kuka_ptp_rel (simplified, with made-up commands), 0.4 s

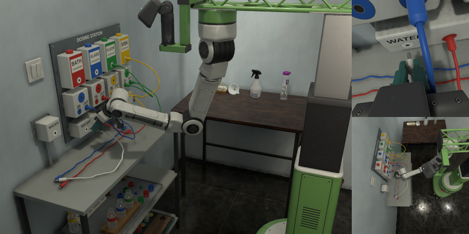R joints 38 17 -63 104 -4 -74 29, 902 44 121, 66 0 -75, 0 -100 0, 14. Torso joints 534. Base. Camera -60 1290 842, 37 -84 -40, -92 -39 -2

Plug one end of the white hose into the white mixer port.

PTP_REL {A1 -0.50, A2 0.79, A3 0.28, A4 -1.78, A5 0.45, A6 1.26, A7 0.44}
GRIP(0.3)
